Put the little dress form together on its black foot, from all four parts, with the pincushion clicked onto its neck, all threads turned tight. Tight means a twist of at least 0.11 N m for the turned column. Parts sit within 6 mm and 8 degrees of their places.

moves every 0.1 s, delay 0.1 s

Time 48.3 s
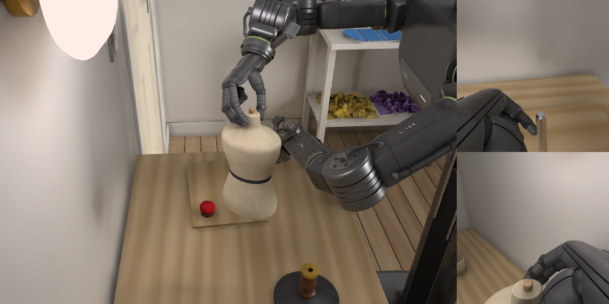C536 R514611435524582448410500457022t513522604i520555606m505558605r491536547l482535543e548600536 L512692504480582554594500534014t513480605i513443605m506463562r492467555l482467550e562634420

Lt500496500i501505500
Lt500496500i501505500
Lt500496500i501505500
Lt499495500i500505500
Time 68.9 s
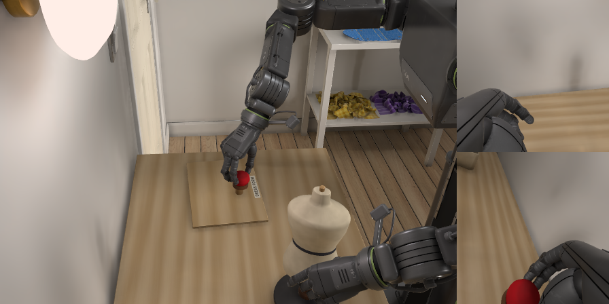C536 R513659456500600500430499429030t513517605i519559605m505560606r492535547l482535543e547597545 L539658382481582554595501532040t513497605i513424606m506463562r492466555l482467550e638593365

R537447460500485499500
R537447459500486499500
R538448459500486499500e506486471
R538449458499486500500e507489467
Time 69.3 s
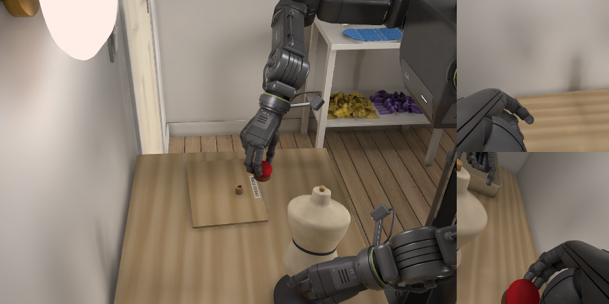C536 R524642442500600500442500419030t513517605i519559605m505560606r492535547l482535543e549590536 L539658382481582554595501532040t513497605i513424606m506463562r492466555l482467550e638593365

R539451457499487500500
R539453457499487500500e513481461
R540457456500488500500e517479458
R539463457500489500500e519481458
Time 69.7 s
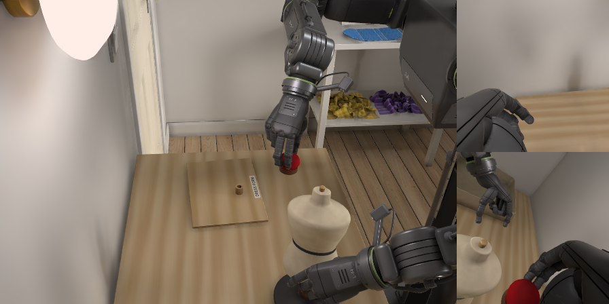C536 R536628428500600500454500411030t513517605i519559605m505560606r492535547l482535543e552585525 L539658382481582554595501532040t513497605i513424606m506463562r492466555l482467550e638593365

R535476462500491500500
R529489469499494500500
R520505480499496500500
R512514490499497500500
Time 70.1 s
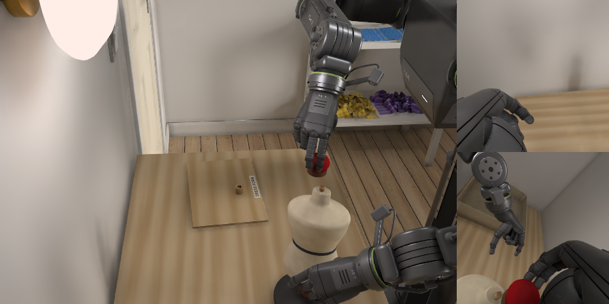C536 R545622417500600500462500408030t513517605i519559605m505560606r492535547l482535543e556582514 L539658381481582554595501532040t513497605i513424606m506463562r492466555l482467550e638593365

R506514497
R503509500
hold
hold
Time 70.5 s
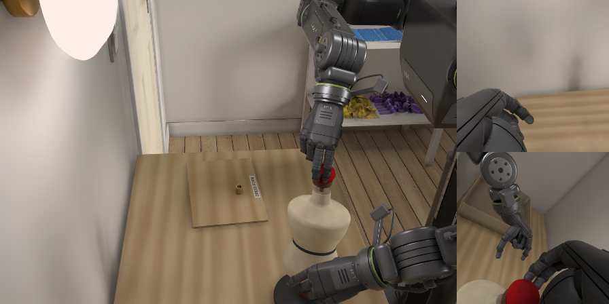C536 R546626416500600500463500407030t513517605i519559605m505560606r492535547l482535543e556585513 L539658382481582554595501532040t513497605i513424606m506463562r492466555l482467550e638593365

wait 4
R500499502
hold
hold
hold
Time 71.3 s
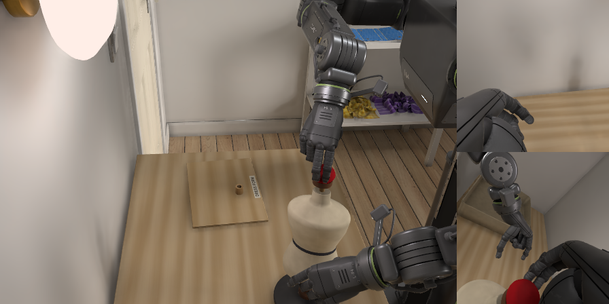C536 R546626416500600500463500407030t513517605i519559605m505560606r492535547l482535543e556585513 L539658382481582554595501532040t513497605i513424606m506463562r492466555l482467550e638593365

hold
R502501501
R503503500
R503505500
R502506501
R502507501
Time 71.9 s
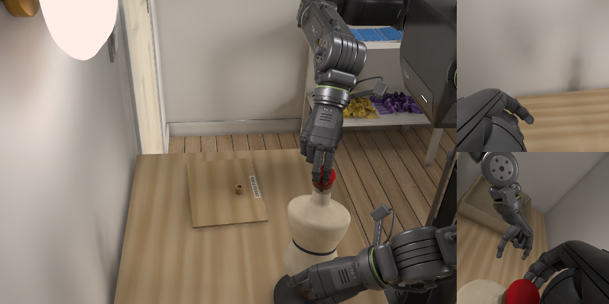C536 R546627415500600500463500407030t513517605i519559605m505560606r492535547l482535543e556585513 L539658382481582554595501532040t513497605i513424606m506463562r492466555l482467550e638593365

R501507502
R501507502
R501506502
R501504501
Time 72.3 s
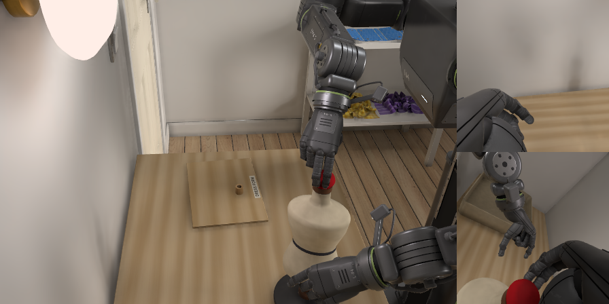C536 R546630415500600500463500407030t513517605i519559605m505560606r492535547l482535543e556587513 L539658382481582554595501532040t513497605i513424606m506463562r492466555l482467550e638593365

hold
R501499501
hold
hold
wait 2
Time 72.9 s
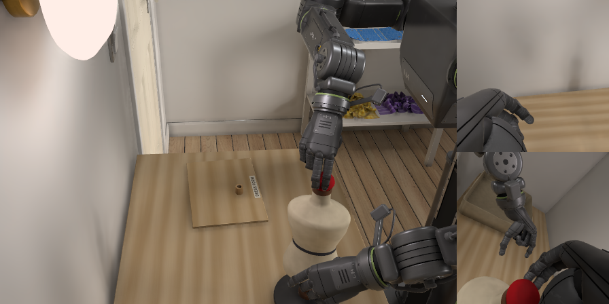C536 R546630415500600500463500407030t512517605i519559605m505560606r492535547l482535543e556587513 L539658382481582554595501532040t513497605i513424606m506463562r492466555l482467550e638593365

hold
Rt503529490i499485495m500484493r500501500
R502502501t504536485i498481494m500480491
R502504501t504537485
R502506502
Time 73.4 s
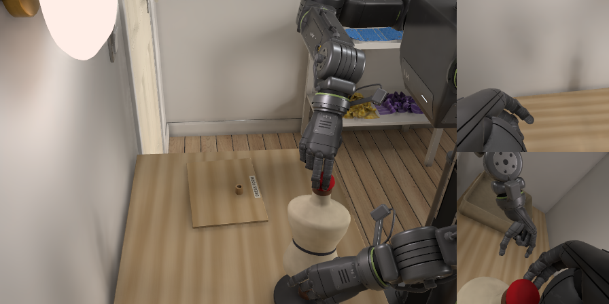C536 R546630415500600500463500407030t513517604i520559605m505560606r492536547l482535543e556587513 L539658382481582554595501532040t513497605i513424606m506463562r492466555l482467550e638592365

R501508502
hold
hold
hold
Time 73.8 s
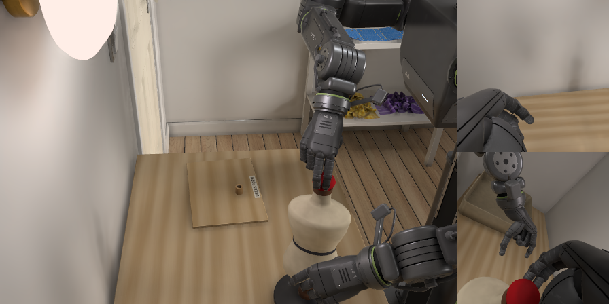C536 R547631416500600499463499407030t512517604i520559605m506560606r492536547l482535543e556587513 L539658382481582554595501532040t513497605i513424606m506463562r492466555l482467550e638593365

R501508501
R501511501
R501513501
R501513501
hold
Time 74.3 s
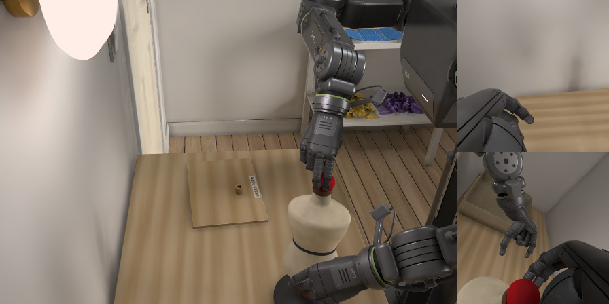C536 R547631415500600499463499407030t512517604i520559605m506560605r492536547l482535543e556588513 L539658382481582554595501532040t513497605i513424606m506463562r492466555l482467550e637593365

R500513501
hold
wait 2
R500502500t505536485i498482494m499481492
R500503501502500500500t504534487i498483495m499482493
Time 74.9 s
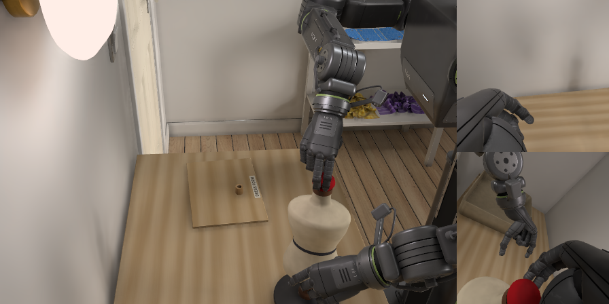C536 R547631416500600499463499407030t512517604i520559605m505560605r492536547l482535543e556588513 L539658382481582554595501532040t513497605i513424606m506463562r492466555l482467550e637593365

R500500501t504532488i498484495m499483493
R501496501t504531490i498485496m499484494
R502496502t504530490i498486496
Rt504529491m500485494
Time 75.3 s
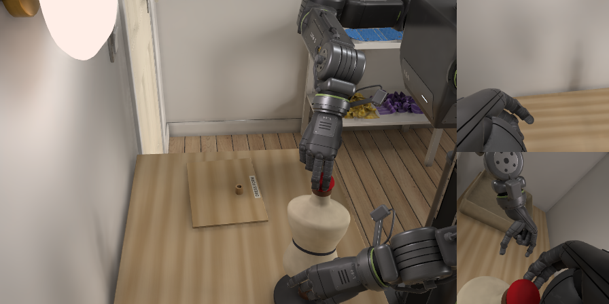C536 R546631415500600501463501407030t512517604i520559605m504560606r492536547l482535543e556587513 L539658381481582554595501532040t513497605i513424606m506463562r492466555l482467550e638593365

Rt504528491
hold
Rt503528491
hold
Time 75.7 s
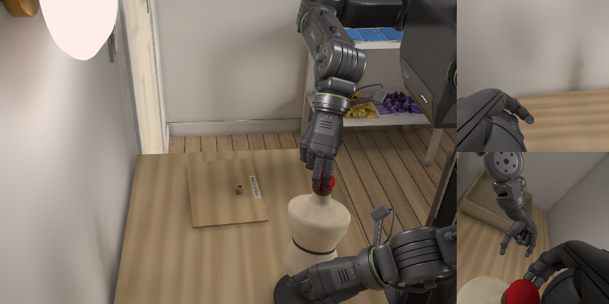C536 R547630415500600501463501407030t512517604i520559605m505560606r492536547l482535543e556587513 L539658382481582554595501532040t513497605i513424606m506463562r492466555l482467550e638592365

hold
hold
R501500501t502521495i499490498m500489496
R501501501t501507499i500497499m500496499
Rt500499500i500501500m500501500
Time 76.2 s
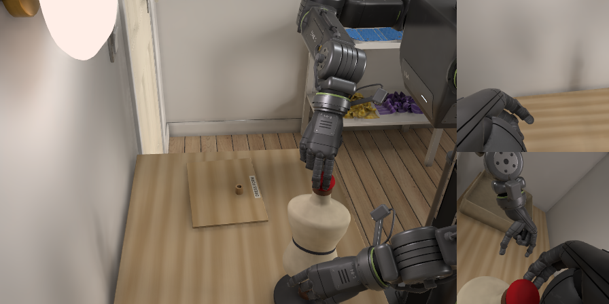C536 R546630415500600501463501407030t512516604i520559605m505560606r492536547l482535543e556587513 L539658382481582554595501532040t513497605i513424606m506463562r492466555l482467550e638592365

R501498502t500499500i500501500m500502500
R502489502t500499500i499502500m500502500
R501477502500500499500t500498500i500502500m500503500
R501468504499500497500t500495500i500506500m500505500r500499501l500499501
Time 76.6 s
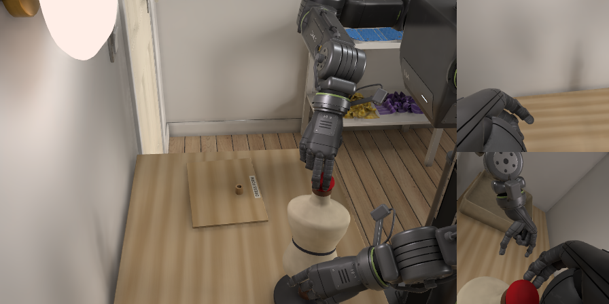C536 R546628415500600501463501407035t512514604i520561605m505562606r492536547l482535543e556586513 L539658382481582554595501532040t513497605i513424606m506463562r492466555l482467550e638592365

R501465509497500493500t501491500i500511500m500510500r500499504e500483508
R501470522495500488500t501488500i500515500m500513499r500499503l500498504e492486524
R501479536493500482500t501491500i500510500r500499506l500499503e485491541
R501491551490500476500e478505559
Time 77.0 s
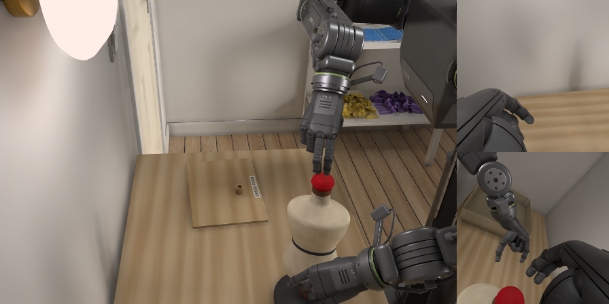C536 R547619418508600497463501407056t512505605i520574606m505573606r492535550l481533545e555582519 L539658381481582554595501532040t513497605i513424606m506463562r492466555l482467550e638592365

R502501561489500471500i500501500r500499504l501500504e476523568
R502507564488500469500e479537571
R503509562489500471500e485543567
R503507552491500476500e492537554
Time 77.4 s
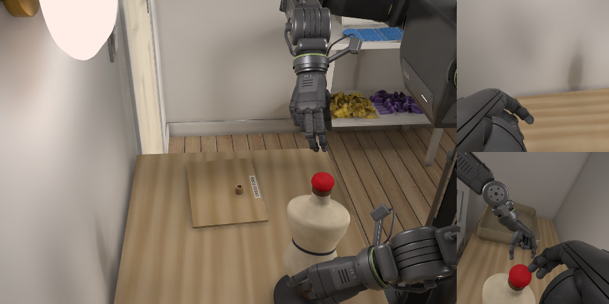C536 R548619438540590484463500407062t513502604i520576606m505577605r492534555l482533550e548590541 L539658382481582554595501532040t513497605i513424606m506463562r492466555l482467550e638592365

R504505541494500483500t500501500
R503503526497499489500
hold
hold
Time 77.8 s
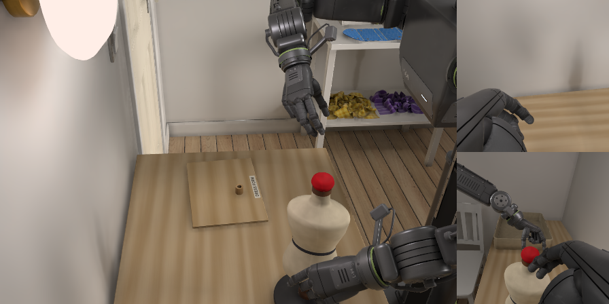C536 R549620448552583479463500407062t513502604i520576606m505577605r492534555l482533550e547597552 L539658382481582554595501532040t513497605i513424606m506463562r492466555l482467550e638593365

R501500503500500499500
R501500502
hold
hold
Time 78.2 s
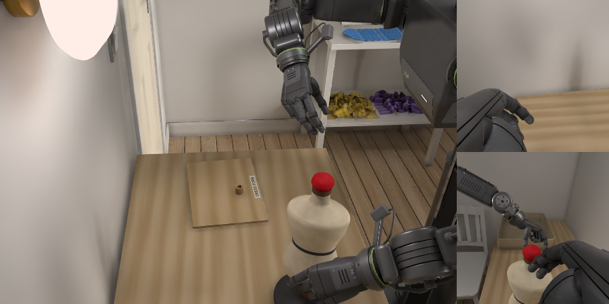C536 R549620448554582479463500407062t513502604i520576606m505577605r492534555l482533550e548597552 L539658382481582554595501532040t513497605i513424606m506463562r492466555l482467550e638592365

hold
hold
hold
hold
